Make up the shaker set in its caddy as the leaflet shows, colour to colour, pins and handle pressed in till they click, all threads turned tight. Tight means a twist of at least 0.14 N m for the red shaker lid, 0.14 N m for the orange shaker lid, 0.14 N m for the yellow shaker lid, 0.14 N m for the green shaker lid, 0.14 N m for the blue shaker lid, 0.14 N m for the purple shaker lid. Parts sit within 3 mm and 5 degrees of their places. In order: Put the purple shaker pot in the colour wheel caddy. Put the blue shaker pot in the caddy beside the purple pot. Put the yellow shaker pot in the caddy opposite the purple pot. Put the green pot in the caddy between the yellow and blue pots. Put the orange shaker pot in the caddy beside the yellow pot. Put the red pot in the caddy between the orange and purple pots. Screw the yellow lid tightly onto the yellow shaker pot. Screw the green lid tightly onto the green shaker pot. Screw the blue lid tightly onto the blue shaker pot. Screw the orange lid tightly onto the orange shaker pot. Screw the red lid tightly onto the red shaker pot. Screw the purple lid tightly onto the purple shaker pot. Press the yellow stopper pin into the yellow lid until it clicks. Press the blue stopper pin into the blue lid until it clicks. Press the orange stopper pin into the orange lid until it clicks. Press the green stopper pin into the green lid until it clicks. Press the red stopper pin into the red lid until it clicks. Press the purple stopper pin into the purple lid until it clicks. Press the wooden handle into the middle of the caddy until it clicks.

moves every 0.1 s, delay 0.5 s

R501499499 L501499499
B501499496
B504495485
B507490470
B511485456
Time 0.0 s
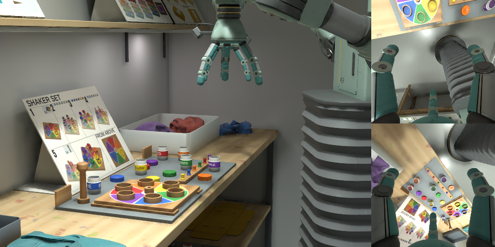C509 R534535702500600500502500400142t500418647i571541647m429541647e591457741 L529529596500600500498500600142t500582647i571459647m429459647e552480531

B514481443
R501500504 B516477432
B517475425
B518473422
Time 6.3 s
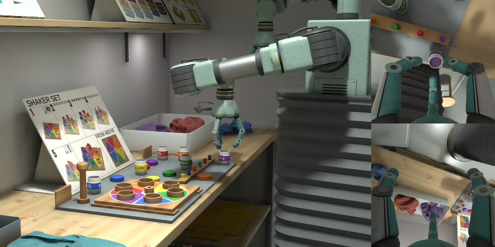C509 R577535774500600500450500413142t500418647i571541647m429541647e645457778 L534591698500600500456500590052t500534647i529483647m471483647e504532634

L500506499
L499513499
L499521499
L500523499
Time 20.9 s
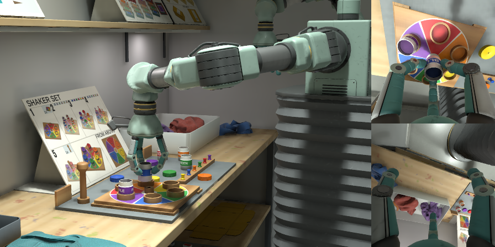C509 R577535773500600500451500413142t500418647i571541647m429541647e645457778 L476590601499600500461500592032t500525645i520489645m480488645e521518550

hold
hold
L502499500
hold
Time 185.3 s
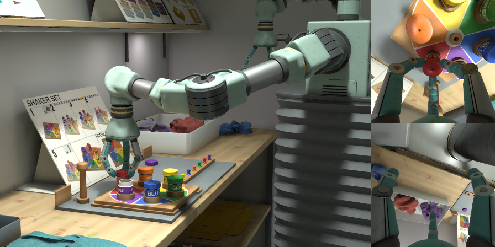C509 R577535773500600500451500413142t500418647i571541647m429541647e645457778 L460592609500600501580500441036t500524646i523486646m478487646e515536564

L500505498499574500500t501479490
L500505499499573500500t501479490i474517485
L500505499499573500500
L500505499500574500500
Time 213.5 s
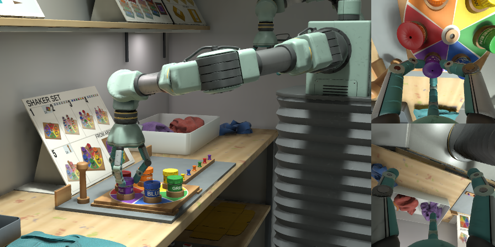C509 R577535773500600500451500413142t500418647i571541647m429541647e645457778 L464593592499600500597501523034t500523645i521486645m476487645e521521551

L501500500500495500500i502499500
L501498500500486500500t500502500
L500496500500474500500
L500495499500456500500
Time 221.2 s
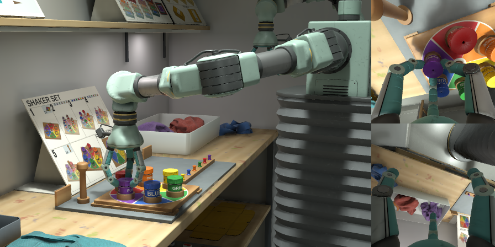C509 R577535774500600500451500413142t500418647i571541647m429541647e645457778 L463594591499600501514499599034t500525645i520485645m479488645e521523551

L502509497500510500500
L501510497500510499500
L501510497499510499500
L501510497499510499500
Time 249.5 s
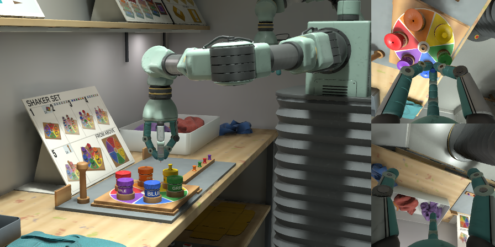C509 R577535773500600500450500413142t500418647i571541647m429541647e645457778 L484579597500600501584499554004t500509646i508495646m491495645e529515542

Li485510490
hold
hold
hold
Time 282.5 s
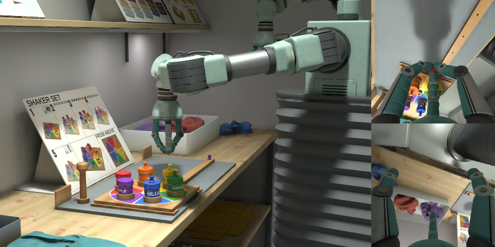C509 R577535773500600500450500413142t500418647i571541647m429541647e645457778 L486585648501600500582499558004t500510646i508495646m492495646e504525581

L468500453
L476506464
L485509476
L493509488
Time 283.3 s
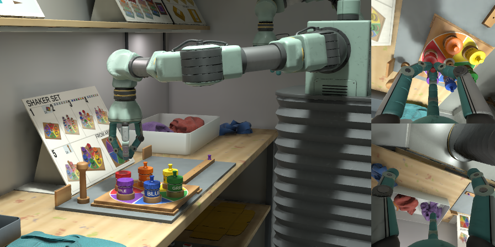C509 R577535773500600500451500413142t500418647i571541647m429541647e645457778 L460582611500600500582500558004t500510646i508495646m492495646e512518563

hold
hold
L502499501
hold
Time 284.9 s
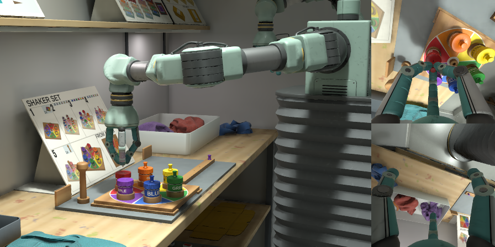C509 R577535773500600500451500413142t500418647i571541647m429541647e645457778 L459584609500600500582501558004t500510646i509496646m492495646e512519562

L501505500
L501505500501500500500
L502505500
L502505500
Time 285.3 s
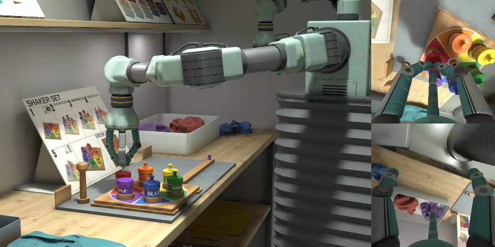C509 R577535773500600500451500413142t500418647i571541647m429541647e645457778 L459586609500600500582501558004t500510646i509496646m492495646e512519563

L501506500
L501508500
L501509500
L502510500
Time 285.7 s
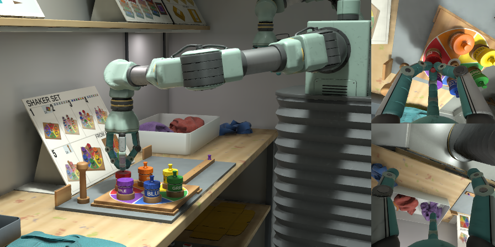C509 R577535773500600500451500413142t500418647i571541647m429541647e645457778 L459588609500600500582500558004t500510646i509496646m492495646e512520563

L501509500
L500499500500500500500
L501499500
hold
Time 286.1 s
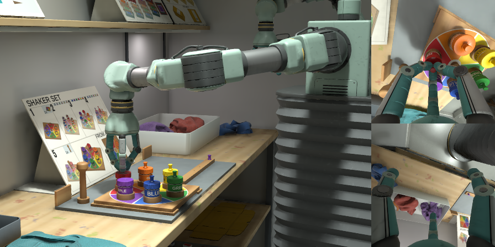C509 R577535773500600500451500413142t500418647i571541647m429541647e645457778 L459589609500600501581500558003t500510645i509496646m492495646e512521563

hold
hold
hold
L502499500499502500500t500489495i486508491m514509491
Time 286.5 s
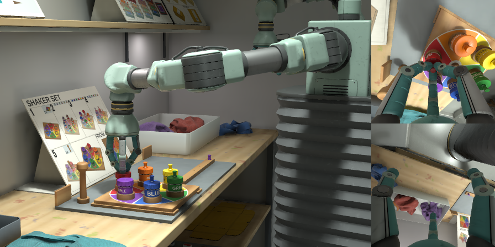C509 R577535773500600500451500413142t500418647i571541647m429541647e645457778 L459590609499600501581500558003t500510645i509496646m492495645e512521563

L501498500t500495498i493504497m506504497
Lt500501500i501500500m499500500
L501498500500501500500t500502500i502499500m499499500
Lt500503499i503499499m498499499
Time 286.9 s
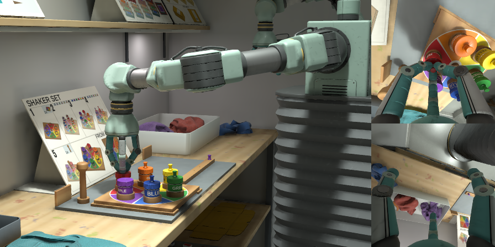C509 R577535773500600500451500413142t500418647i571541647m429541647e645457778 L459590610500600501581500558004t500510645i509496646m492495645e512521563

L501496500t500503500i503498500m497498500
L502490501t500507500i506496500m494496500
L503482503m494496501
L510477513500501500500t500504501i504497501
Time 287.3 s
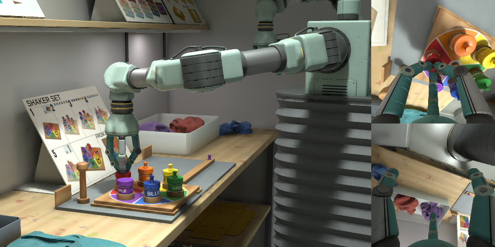C509 R577535773500600500451500413142t500418647i571541647m429541647e645457778 L459590610500600500582500557005t500511646i509495646m491495646e512521563

L518476525500502500500
L528482541500503500500
L536489553500503500500
L541498560500504500500
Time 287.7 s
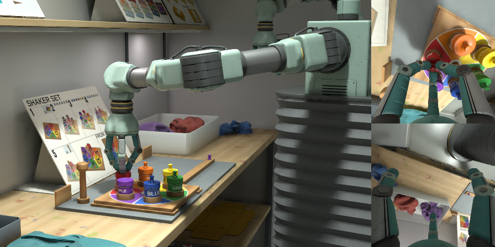C509 R577535773500600500451500413142t500418647i571541647m429541647e645457778 L459589610500600500583500556014t500515646i513493646m487493646e512520563

L542504562500504499500t500501500
L542508562500504499500
L542509562500504499500
L543510561500504500500
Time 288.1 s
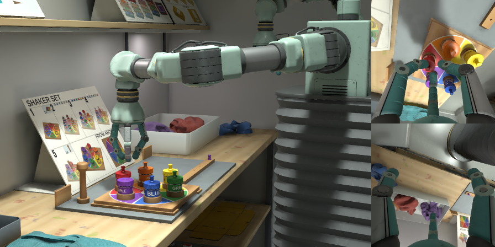C509 R577535773500600500451500413142t500418647i571541647m429541647e645457778 L464582617500600500584500555023t500519647i517490647m483490646e511518564

L543510561501504500500
L543511561501504500500
L542510561501504500500
L542510561500505500500e494518561
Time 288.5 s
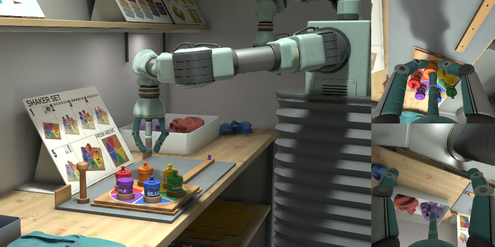C509 R577535773500600500450500413142t500418647i571541647m429541647e645457778 L478583638500600500586500551024t500520647i517490647m483490646e507520573

L542510561500505500500
L542510561500504500500
L541510560501504500500
L538509556501504500500
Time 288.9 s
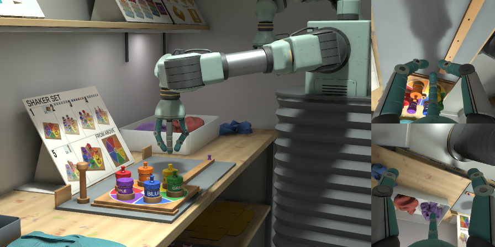C509 R577535773500600500451500413142t500418647i571541647m429541647e645457778 L492586659500600500588500547024t500520647i517490647m483490646e502524589

L534508550501504500500
L528506540500504500500
L522505530500504500500
L514503519e508508523
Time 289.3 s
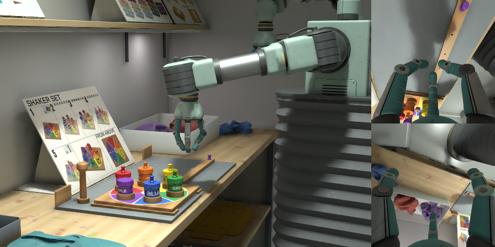C509 R577535774500600500451500413142t500418647i571541647m429541647e645457778 L506590680500600499591500542024t500520647i517490647m483490646e500530610

L509501510501502500500e505506513
L504500504
hold
hold
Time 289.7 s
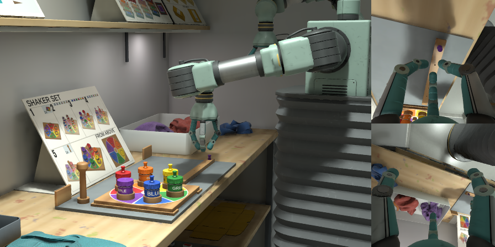C509 R577535774500600500451500413142t500418647i571541647m429541647e645457778 L518594699500600500593500538024t500520647i517490647m483490646e503532630

hold
hold
hold
L500499498
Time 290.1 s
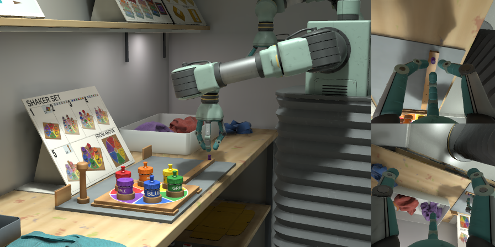C509 R577535774500600500451500413142t500418647i571541647m429541647e645457778 L522595704500600500594500535024t500520647i517490647m483490646e505534636

L500499497
hold
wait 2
L500504498
L500509498
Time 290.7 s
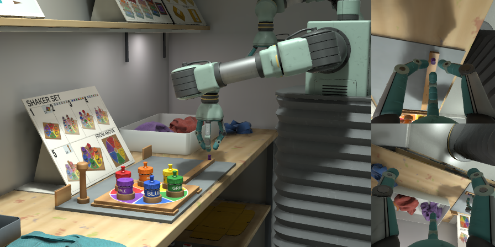C509 R577535774500600500450500413142t500418647i571541647m429541647e645457778 L522595704500600500594500535024t500520647i517490647m483490646e505534636

L500515498
L500516498
L501514499
L501509499
L501504499
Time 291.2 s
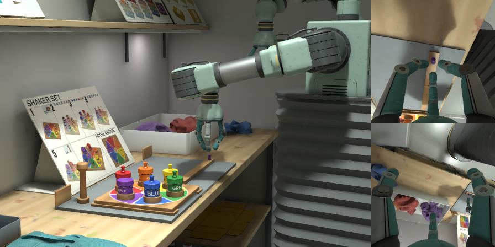C509 R577535774500600500451500413142t500418647i571541647m429541647e645457778 L522595704500600500594500535024t500520647i517490647m483490646e505534636

hold
hold
hold
Lt500495500i496502500m503502500
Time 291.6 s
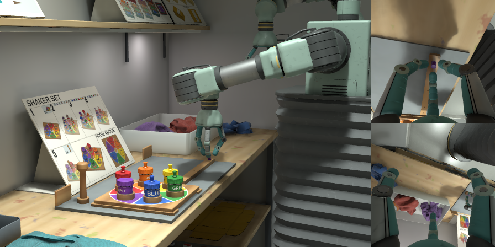C509 R577535774500600500451500413142t500418647i571541647m429541647e645457778 L522601704500600500594500535024t500520647i517490647m483490646e506537635

Li495503500m504503500
Lt500495500
Lt500495500i495503500m504503500
Lt500495500i495503500m504502500
Lt500495500i495503500m504502500
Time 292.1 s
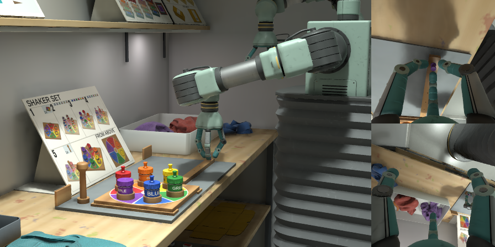C509 R577535774500600500451500413142t500418647i571541647m429541647e645457778 L522602704500600500594500535024t500520647i517490647m483490647e506538635

Lt500499499i498501499m501500499
Lt500494497i492505495m507504496
Lt500489493i486508490m514508491
Lt500486492i482510487m518510488
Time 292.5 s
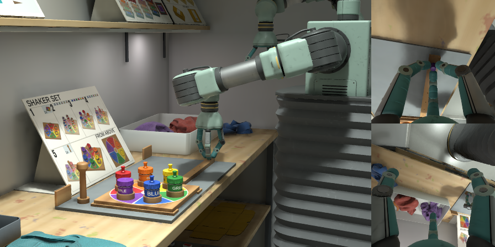C509 R577535774500600500451500413142t500418647i571541647m429541647e645457778 L522602704500600500594500535011t500513647i511493647m488493647e506538635

L500498499i483510489m517510489
L500491498t500488494i484509490
L499483495m516509490
L493475485
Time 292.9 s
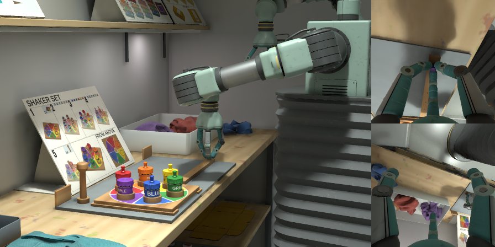C509 R577535774500600500451500413142t500418647i571541647m429541647e645457778 L522602704500600500594500535007t500511646i509495647m489494646e506538635

L486472471500498500500i485510490
L477474455500497500500e487485455
L471477442500495500500e488487442
L467482434500494500500e491489434
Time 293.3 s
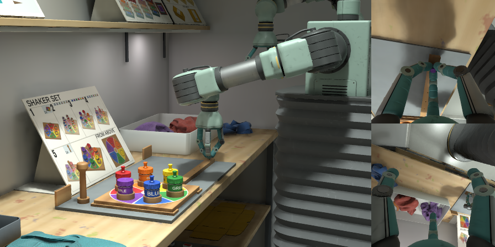C509 R577535774500600500451500413142t500418647i571541647m429541647e645457778 L522601704500600500594500535004t500510645i508495645m490495645e506538635

L466486432500494500500e495488431
L466488432500494500500e500489432
L465489432500494500500
L465490432499494500500
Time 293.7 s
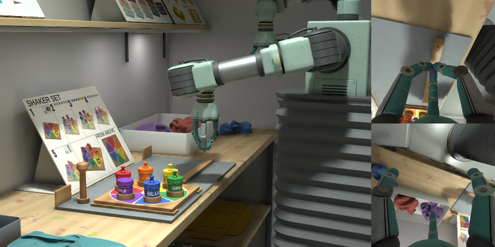C509 R577535774500600500451500413142t500418647i571541647m429541647e645457778 L516592694500600500593500537004t500510646i508495645m490495645e502532627

L465490431499494500500
L466489432499494500500
L466489431500493500500
L466490432500493500500
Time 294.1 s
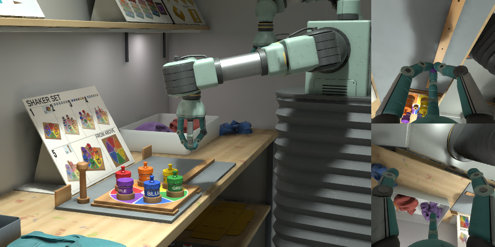C509 R577535773500600500451500413142t500418647i571541647m429541647e645457778 L504588671500600501590500543004t500510646i508495645m490495645e500528603

L465490432500493500500
L465490433500494500500
L465490432499494500500
L466491432499494500500
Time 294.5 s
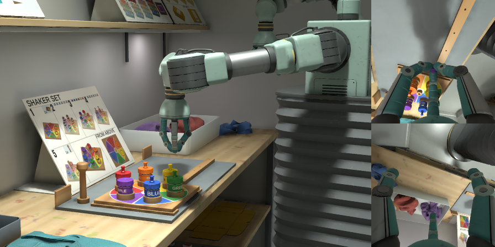C509 R577535773500600500450500413142t500418647i571541647m429541647e645457778 L492584648500600500587500550004t500510646i508495645m490495645e504523581

L466493433499494500500
L469497437500494500500
L472501443500494501500
L478506455500494501500
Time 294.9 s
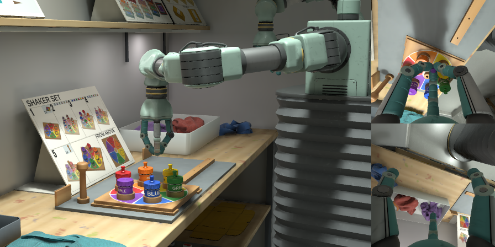C509 R577535773500600500451500413142t500418647i571541647m429541647e645457778 L480581624500600501583500557004t500510646i508495645m490495645e512519563

L484510468499494501500
L491511482
L497509492499497500500
hold
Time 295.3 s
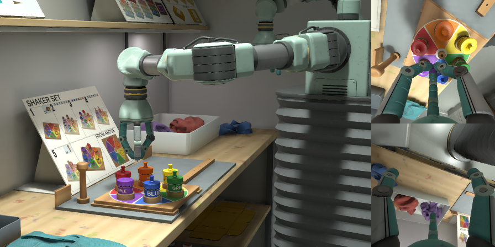C509 R577535773500600500451500413142t500418647i571541647m429541647e645457778 L468580602501600500578499562004t500510646i508495645m490495645e518516553

L501501500
hold
hold
hold
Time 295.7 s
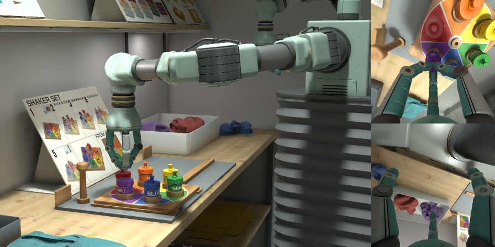C509 R577535773500600500451500413142t500418647i571541647m429541647e645457778 L463583591500600500574500567004t500510646i508495645m490495645e520516551

hold
hold
L502498502
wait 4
L502498500i486510491
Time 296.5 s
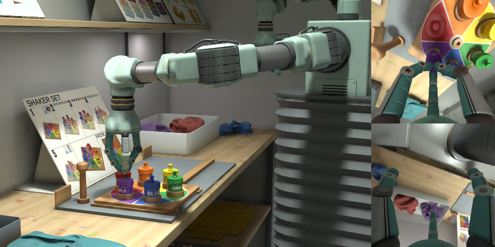C509 R577535773500600500451500413142t500418647i571541647m429541647e645457778 L462585591500600500574500568004t500510646i508495645m490495645e520517551

hold
hold
L501498500
hold
hold
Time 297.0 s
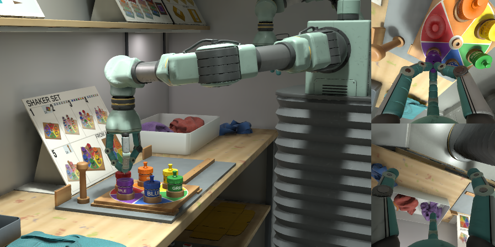C509 R577535773500600500451500413142t500418647i571541647m429541647e645457778 L463585591500600500574500568004t500510646i508495645m490495645e520517551

L501500500
L502502500
L502504500
L502504501
L501504500
L501505500
